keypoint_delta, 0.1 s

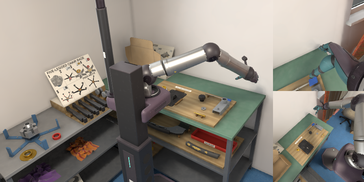R 662 832 1532, -20 65 74, 98 8 19, 96, tips 15 -12 123, 21 106 124, 4 106 125, -13 107 122, -28 104 102. Base. Camera 1853, -5 49 87, 100 9 0

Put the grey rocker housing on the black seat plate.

R478543507464516420427503508t500500500i500500500m500500500r500500500 B500500500
